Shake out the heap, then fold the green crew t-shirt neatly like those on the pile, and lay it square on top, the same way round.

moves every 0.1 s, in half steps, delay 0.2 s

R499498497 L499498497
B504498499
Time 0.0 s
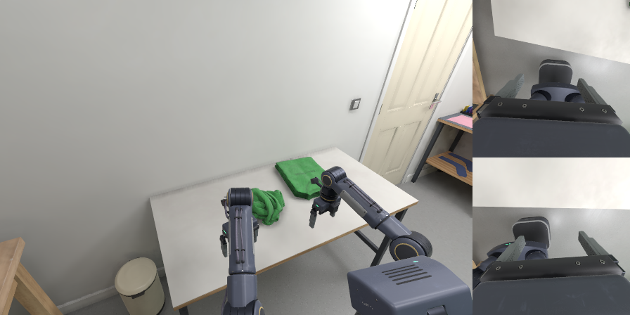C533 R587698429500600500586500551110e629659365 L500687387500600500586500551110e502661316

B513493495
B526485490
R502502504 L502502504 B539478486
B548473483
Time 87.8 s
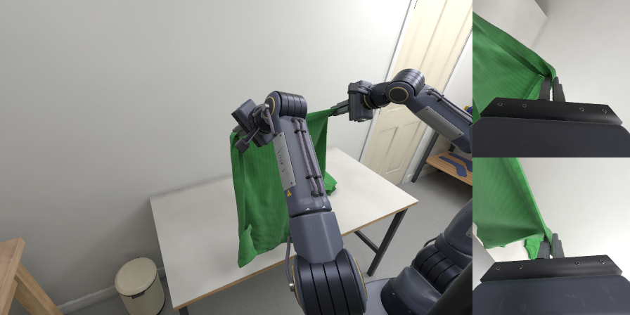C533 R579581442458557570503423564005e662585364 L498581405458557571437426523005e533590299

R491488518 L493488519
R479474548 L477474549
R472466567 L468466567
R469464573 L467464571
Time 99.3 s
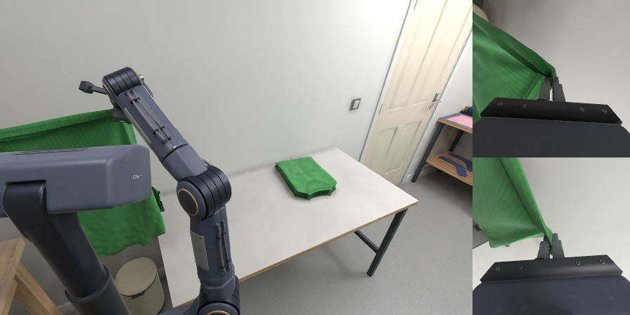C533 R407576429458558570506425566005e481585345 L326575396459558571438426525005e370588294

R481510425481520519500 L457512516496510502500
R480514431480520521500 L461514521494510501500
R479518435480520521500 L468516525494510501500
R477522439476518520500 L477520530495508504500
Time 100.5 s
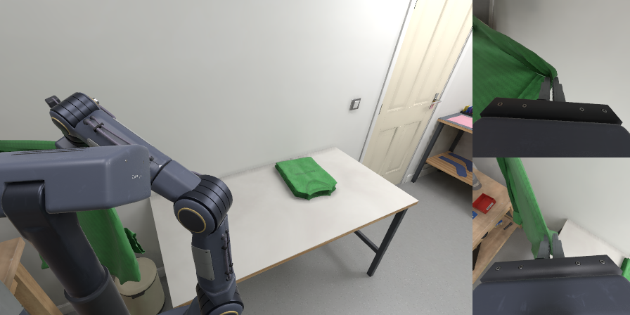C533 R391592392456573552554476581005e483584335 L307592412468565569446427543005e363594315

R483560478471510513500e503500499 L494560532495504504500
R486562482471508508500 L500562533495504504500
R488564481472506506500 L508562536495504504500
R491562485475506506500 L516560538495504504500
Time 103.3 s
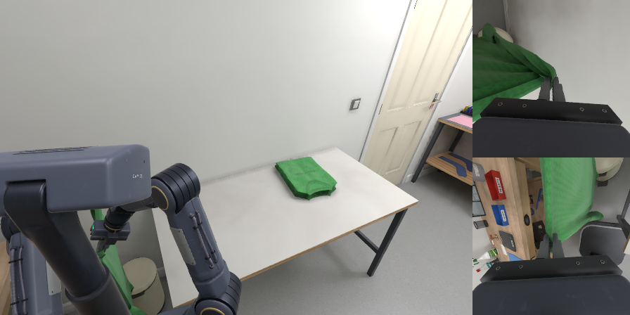C533 R378686380448583482573555540005e462591356 L335685460473577558465436569005e370616353

R499538502493500500500 L520536510
R501520498 L510518504
hold
hold
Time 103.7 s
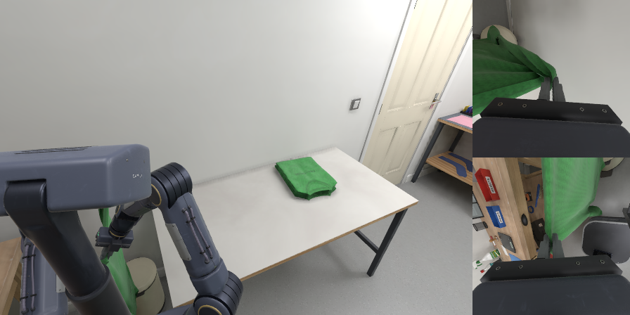C533 R377697381448582477574557535005e456595363 L340697463474579556467438571005e373622359

R501496498
hold
hold
R501498498
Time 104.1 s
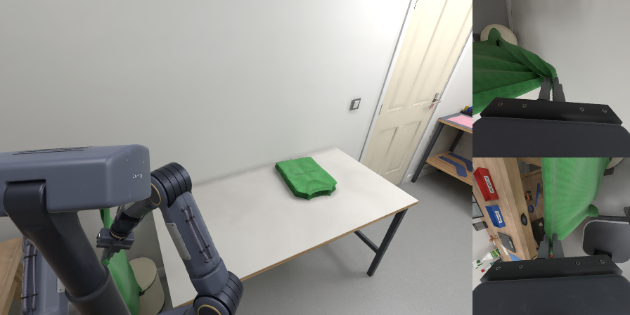C533 R377698381448582476574557534005e456596364 L340698463474579556467438571005e373622359

R499498497 L500498500
hold
hold
hold
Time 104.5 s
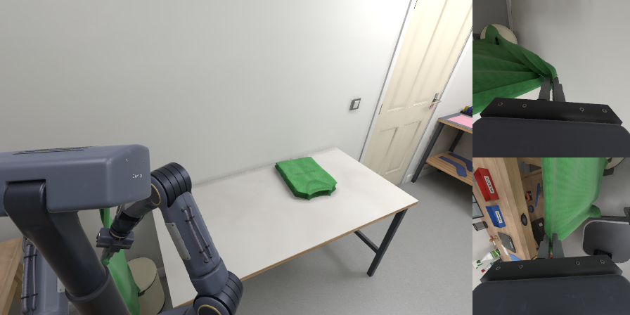C533 R377698381448582476574557534005e456596364 L340698463474579556467438571005e373622359

hold
hold
hold
hold
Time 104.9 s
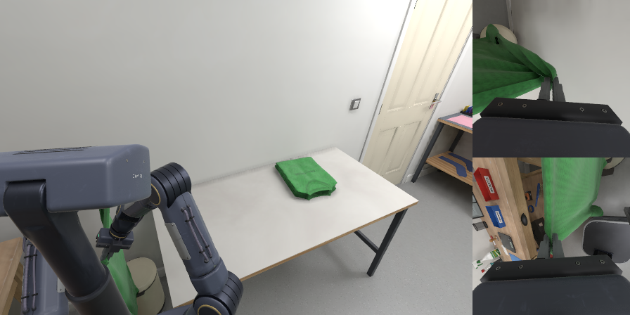C533 R377698381448582476574557534005e456596364 L340698464474579556467438571005e373623359

hold
hold
hold
hold
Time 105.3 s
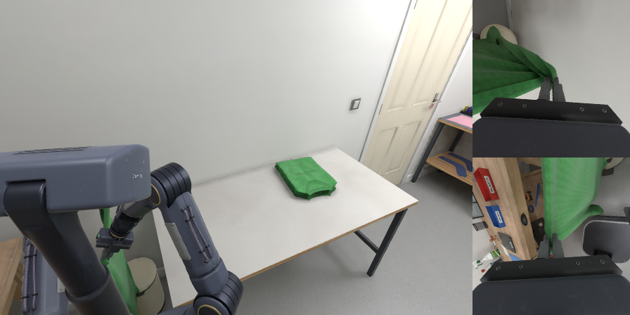C533 R377698381448582476574557534005e456596364 L340698464474579556467438571005e373623359

hold
hold
hold
hold
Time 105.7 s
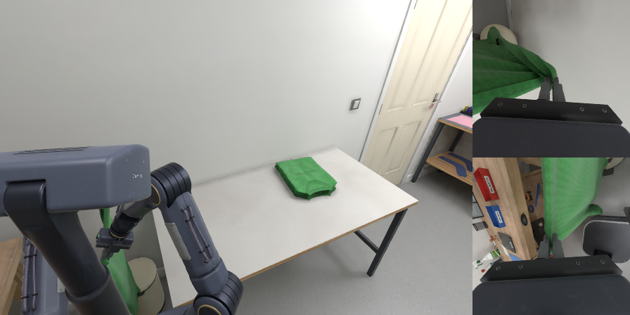C533 R377698381448582476574557534005e456596364 L340698464474579556467438571005e373623359

hold
hold
hold
hold
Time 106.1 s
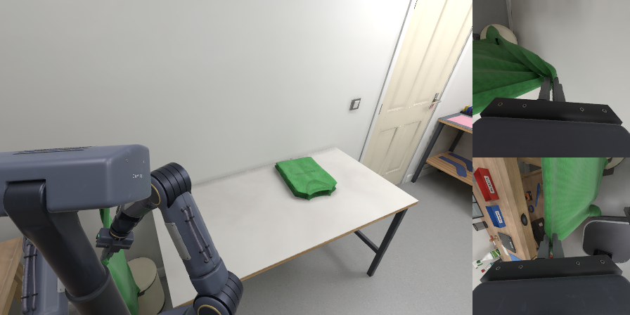C533 R377698381448582476574557534005e456596364 L340698464474579556467438571005e373623359

hold
hold
hold
hold
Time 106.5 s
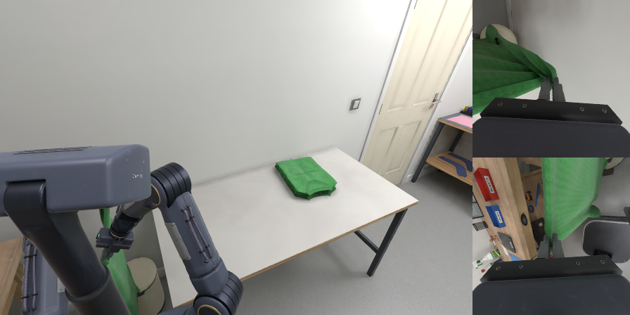C533 R377698381448582476574557534005e456596364 L340698464474579556467438571005e373623359

hold
hold
hold
hold
hold
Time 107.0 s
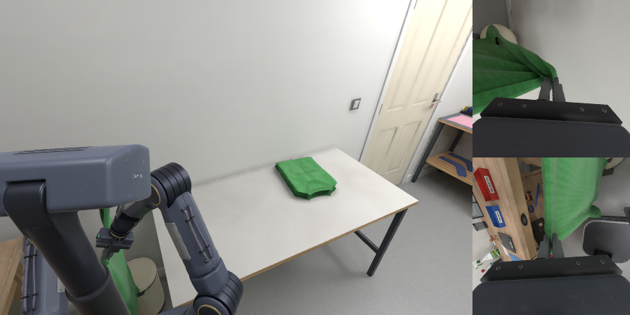C533 R377698381448582476574557534005e456596364 L340698464474579556467438571005e373623359

hold
hold
hold
hold
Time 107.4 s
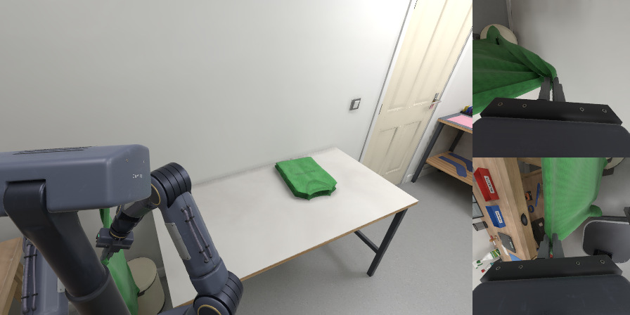C533 R377698381448582476574557534005e456596364 L340698464474579556467438571005e373623359

hold
hold
hold
hold
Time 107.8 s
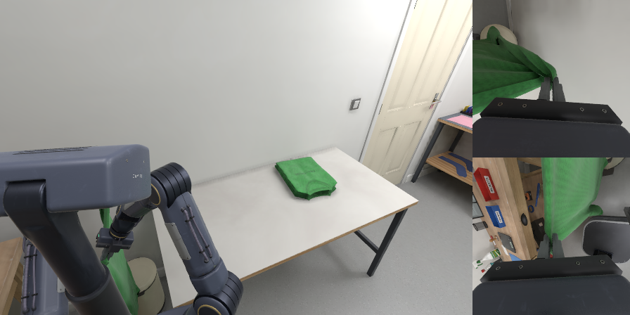C533 R377698381448582476574557534005e456596364 L340698464474579556467438571005e373623359

hold
hold
hold
hold
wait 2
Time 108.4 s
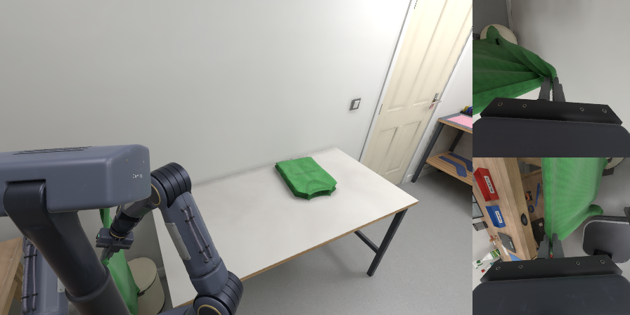C533 R377698381448582476574557534005e456596364 L340698464474579556467438571005e373623359

hold
hold
hold
hold
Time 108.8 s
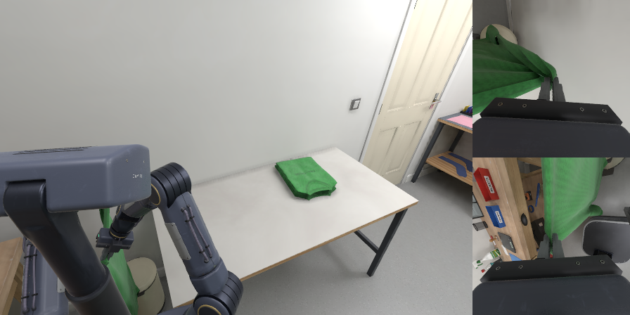C533 R377698381448582476574557534005e456596364 L340698464474579556467438571005e373623359

hold
hold
hold
hold
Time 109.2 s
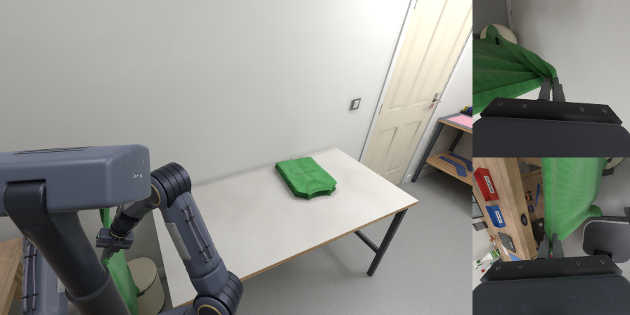C533 R377698381448582476574557534005e456596364 L340698464474579556467438571005e373623359

hold
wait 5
B500498500
B500493500
B500486500
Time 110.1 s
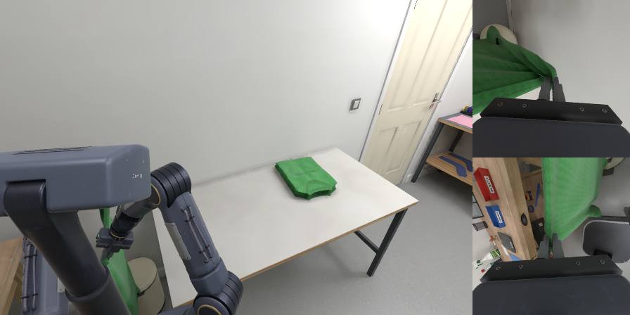C533 R377698381448582476574557534005e456596364 L340698464474579556467438571005e373623359

B500479500
B500472500
B500466500
B500460499
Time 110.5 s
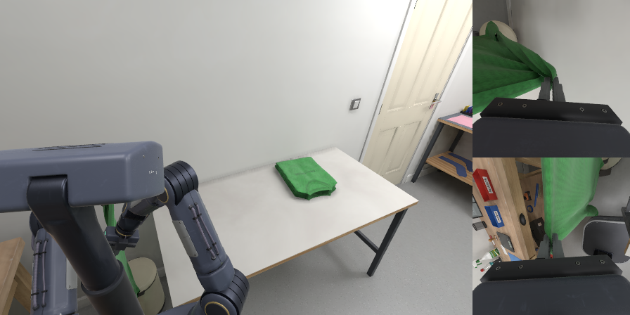C533 R382698384448582476574557534005e460596366 L346698466475579556467438571005e377623361

B500454499
B500450500
B500444500
B500440499
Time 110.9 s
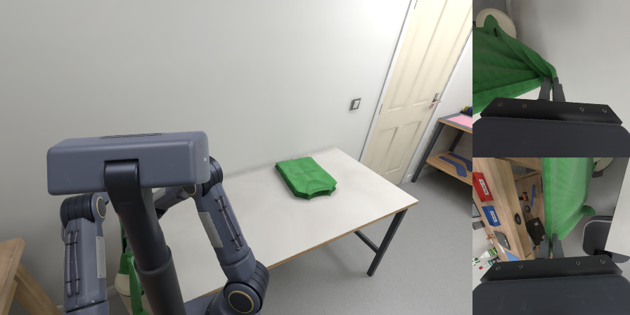C533 R398698391448582476574557534005e475596373 L362698474475579556467438571005e392623368

B500436499
B500431500
B500428500
B500427499
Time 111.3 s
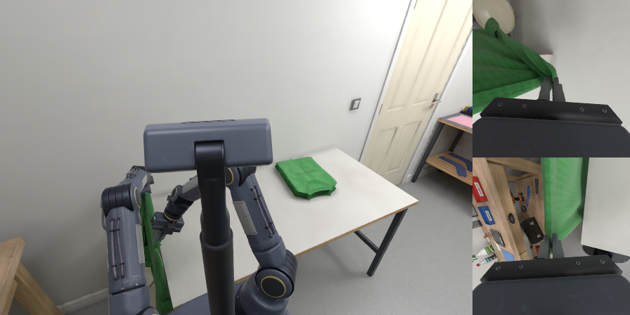C533 R421698402448582476574557534005e497596383 L385698484475579556467438572005e415623378

B500425499
B500425499
B500423499
B500424499
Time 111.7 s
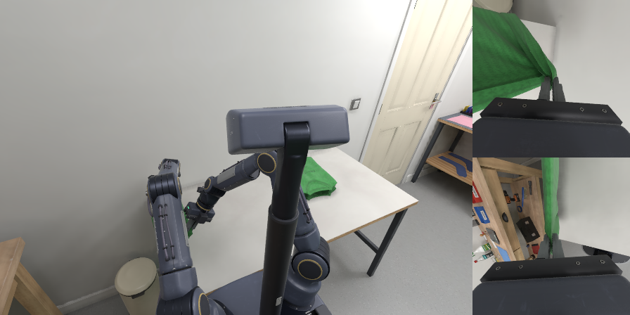C533 R450698415448582476574557534005e525596396 L414698497475579556468438572005e442623391

B500423500
B500427499
R499498497 L498498496 B500427499
B500429499
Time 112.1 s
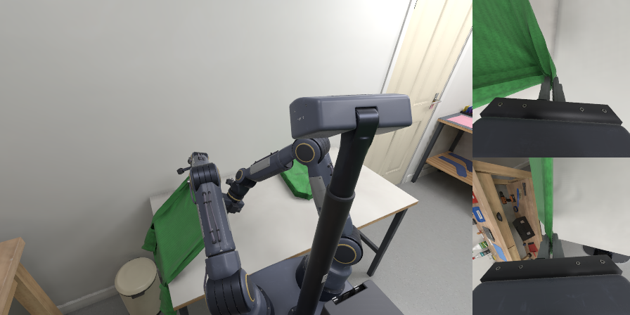C533 R479698428448582476574557534005e554596409 L443698511475579556468438572005e471623404

B500433500
B500436500
B500440500
B500445499
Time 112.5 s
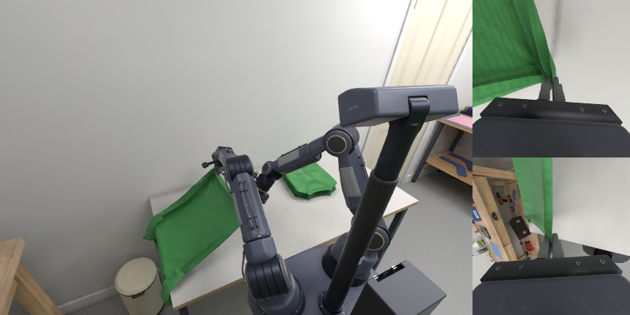C533 R506698440448582476575558534005e582596421 L470698523475579556468438572005e499623417

B500449499
B500454499
B500460500
B500467500
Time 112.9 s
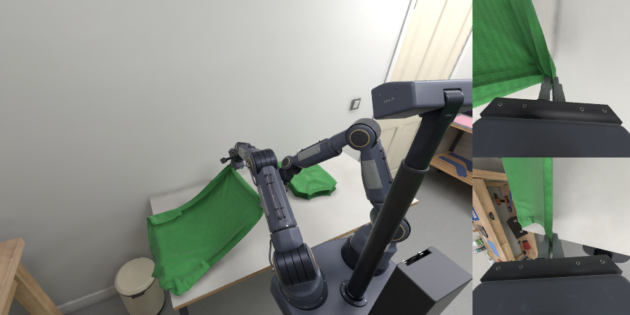C533 R527698450447582477575558534005e603596431 L491698532475579556468438572005e520623427

B500473500
B500478500
B500485500
B500492500
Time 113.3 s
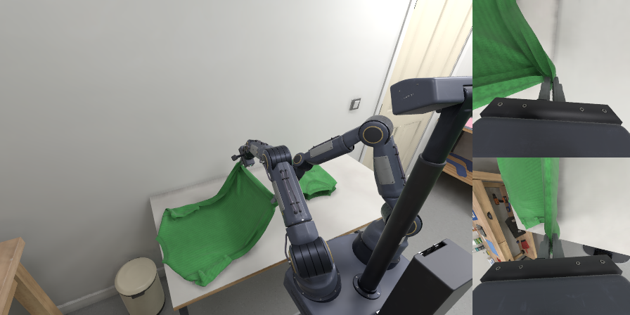C533 R539698455448582477575557534005e617596437 L503698538475579556468438572005e534623433

hold
hold
hold
hold
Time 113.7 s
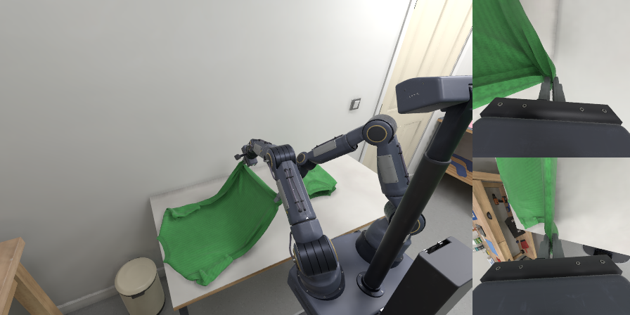C533 R542698456448582477575557534005e621596438 L506698539475579556468438572005e538623434

hold
hold
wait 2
R511504502 L509504501501498498500
R520512505 L518512504502496497500
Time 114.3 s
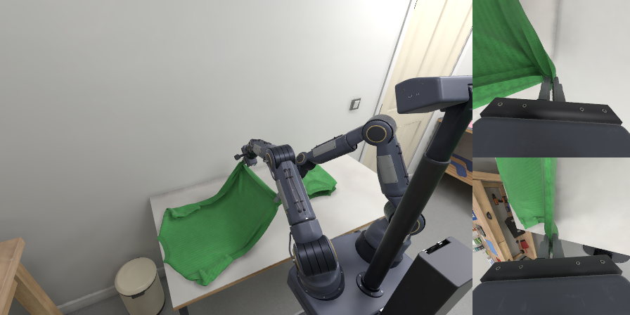C533 R542698456448582477575557534005e621596438 L506698539475579557468438572005e538623434

R532522513499500502500 L527522510503492495500
R540528515 L534528514504490493500
R543534518499500502500 L538532514504488493500
R543536518 L536534513504488493500
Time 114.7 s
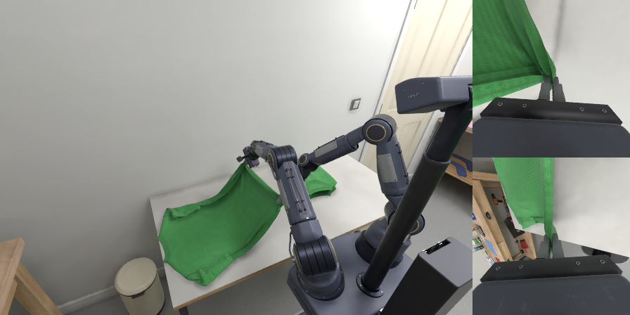C533 R546701458447582476574558533005e622596441 L510701540475578557463438569005e540624436

R542538516498498503500 L538536514504488493500
R540538515 L534538514505488492500
R538538514 L535538515505488492500
R538540512499500502500 L532538513505488492500
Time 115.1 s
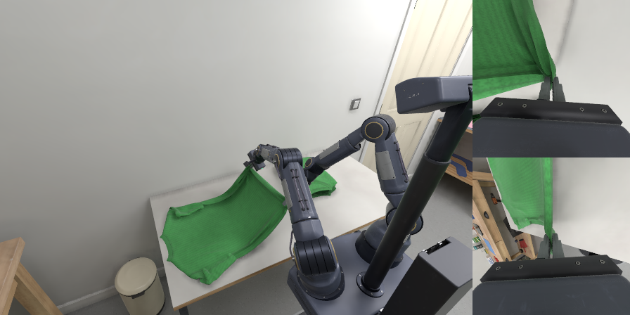C533 R555709462446580475573560533005e626599448 L517709544474578557454438564005e546629440

R535542512498500503500 L535540512506488494500
R534544514 L535542512506490494500
R531542510500500504500e509530539 L534542514504490493500
R530544509e510532541 L531544515505490492500
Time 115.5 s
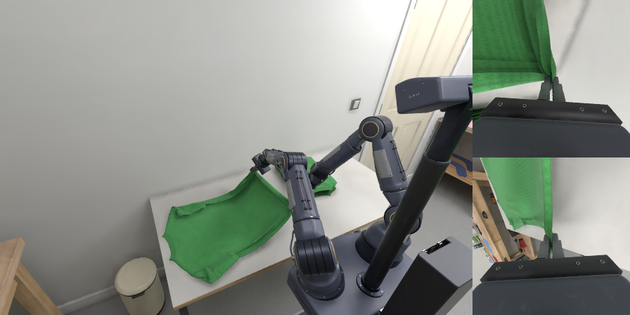C533 R562718465445579474572561533005e629604457 L524718547473577557445439557005e552635444

R529546511499500502500e513536543 L530546512505490492500
R527546510499500502500e513540543 L529546511506490494500
R528548508498500503500e513542543 L527548510504490493500
R526548507500500504500e514544542 L526548511505490492500
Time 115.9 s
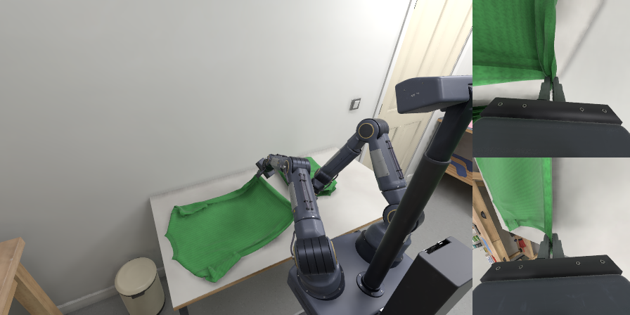C533 R568727468443578474571563532005e631610465 L531727550474577558438440551005e557644447

R524550508500500504500 L524548510505488492500
R522552507 L522552509505488492500
R520550505499500502500 L521550508505488492500
R518550504498502503500 L519550507506488490500
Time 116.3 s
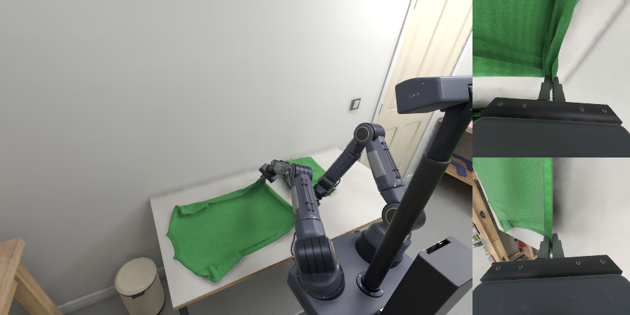C533 R573738470441576473569565532005e635619474 L536738553473577558431442544005e562654450

R514542504 L515540507505490492500
R511530502499500502500 L510528504503492495500
R504514498 L506514499
hold
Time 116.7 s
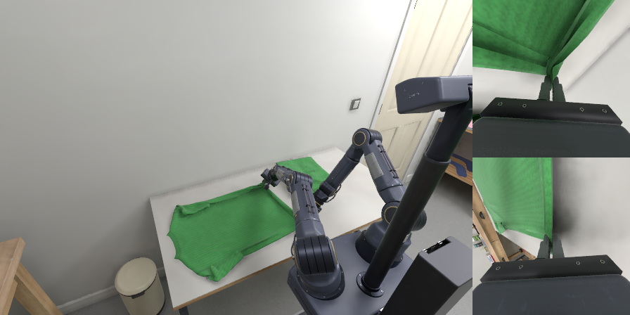C533 R577748471439574472568567531005e638629481 L540747555473576559425445537005e564666451

hold
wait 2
L499496497500500500514
L499492497500500500528
L499490497
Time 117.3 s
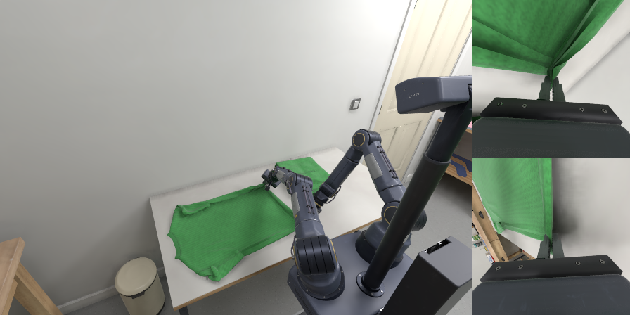C533 R577749471439574472568567531005e639631482 L540749555473576558424446536005e564668451

L499492497501500498530
L499494497
L499494497
hold
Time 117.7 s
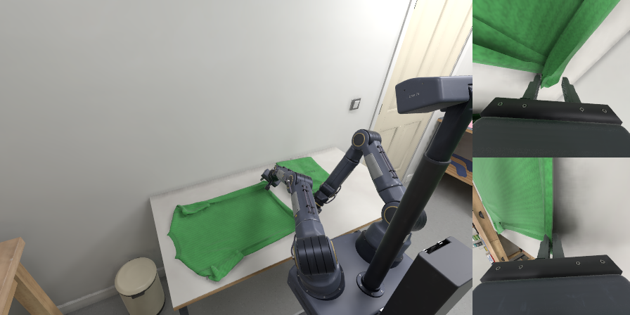C533 R577749471439574472568567531005e639631482 L540748555473576559424446536045e564667451

L499494497
L499496497
hold
hold
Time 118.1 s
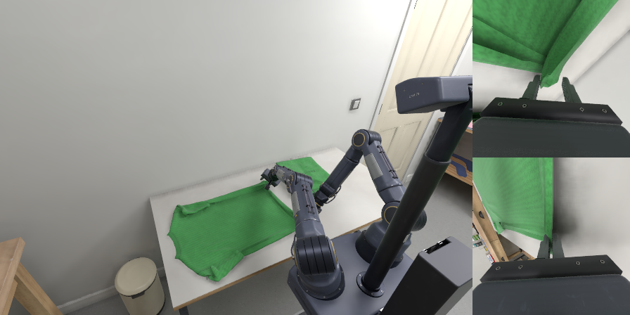C533 R577749471439574472568567531005e639631482 L540747555473576559424446536045e564667451

hold
hold
L500498496
hold
L500496496
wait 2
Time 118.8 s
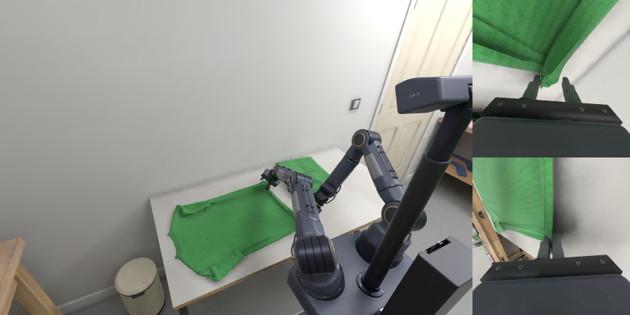C533 R577749471439574472568567531005e639631482 L540747555473576559424446536045e564666451

hold
L506480490496502502500
L515460479493506503504
L525434468491512504500
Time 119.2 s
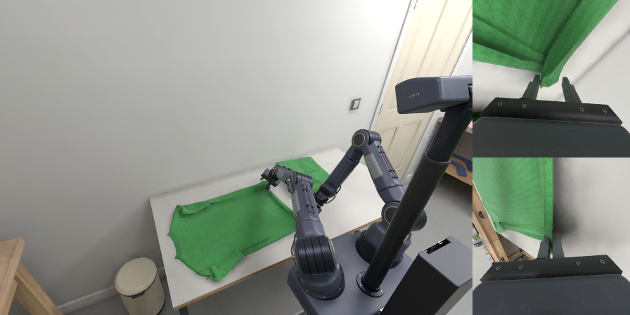C533 R577749471439574472568567531005e639631482 L540747555473577558424446536045e564666451

L528420459487516506505
L526416458486520508500
L518424459483524508506
L505430461482528510500
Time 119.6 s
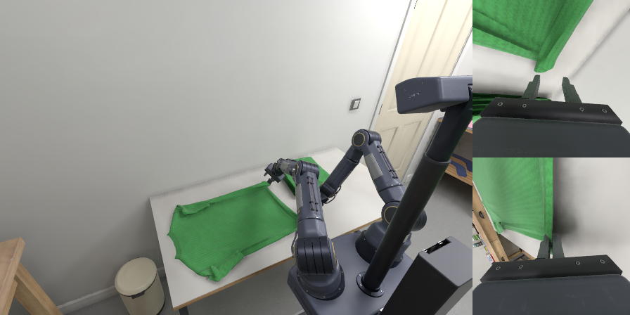C533 R577749471439574472568567531005e639631482 L545733549475580555430446547050e567650449

L495436462484530511500
L485440460484530511500e454442476
L475442456482530510500e446444473
L466446456483530508500
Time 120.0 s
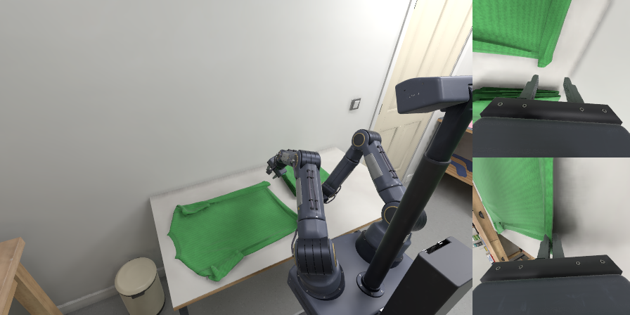C533 R577749471439574472568567531005e639631482 L546719541480584550445448566051e565634443

L461448452485530509505
L458450450485530509500
L453452450482530510500
L450454448482530510500
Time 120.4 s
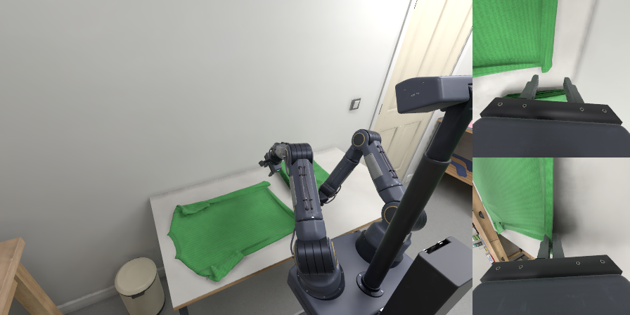C533 R577749471439574472568567531005e639631483 L540708532484588544465453581051e554622437

L450458448485530509500
L448458447485530509500
L451458446483530508500
L454460445483530508500
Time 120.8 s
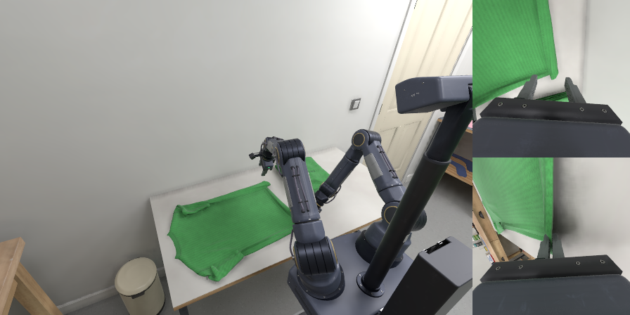C533 R577749471439574472568567531005e639631483 L529699522486592537487461591056e544613429

L457462445485530509503
L460462447486532508500
L465462447488532504500
L466466446487532502500
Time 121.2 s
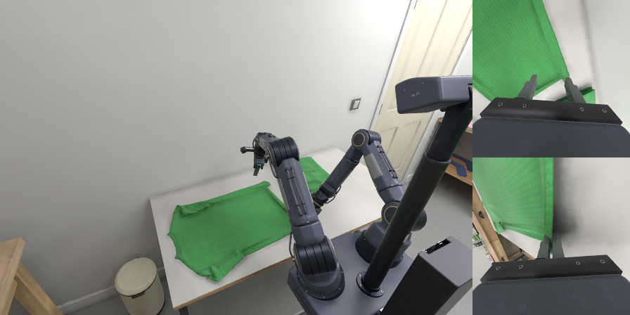C533 R577749471439574472568567531005e639631483 L520691511488595529510472595056e536608421

L466466446487534502496
L466466446488534500500
L465466443490534501500
L465468443490534501506
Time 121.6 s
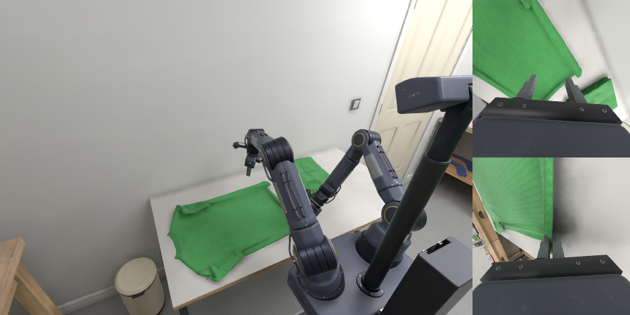C533 R577749471439574472568567531005e639631483 L512684500492597523534480592059e529604413

L465468443487534502500
L463468442487534502500
L464468440489534503500
L464472440490534501500
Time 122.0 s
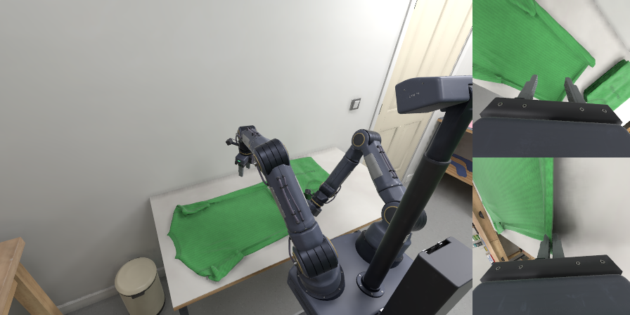C533 R577749471439574472568567531005e639631483 L505677488497599517556488582055e524601404

L464474440488534500500
L464474440488532500500
L464474437489534503500
L465476436489534503500
